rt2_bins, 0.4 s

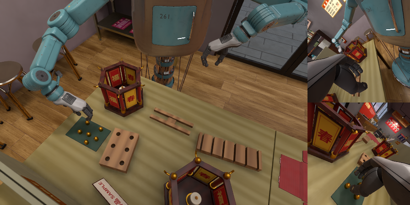R 494 -416 875, 0 0 -100, 38 93 0, 30, tips 15 24 124, 24 69 125, 6 69 126. L 359 141 1034, 0 0 -100, 2 100 0, 30, tips 15 -25 125, 24 -69 125, 7 -69 125. Base. Camera 907 -156 1500, -60 6 -80, 7 100 3

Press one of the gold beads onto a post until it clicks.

0 129 127 123 128 128 128 178 128 129 128 128 128 128 128 128 128 128 128 128 128 128 128 175 128 128 128 128 128 128 128 128 128 128 128 128
